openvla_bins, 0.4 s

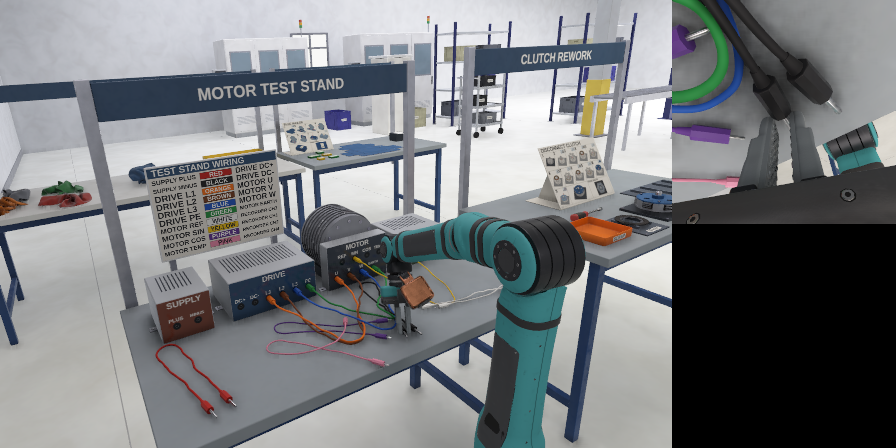R 189 292 1277, 7 99 -8, 100 -7 3, 12. Base. Camera 735, -5 -94 -33

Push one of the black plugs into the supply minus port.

128 130 129 128 128 128 27 128 128 128
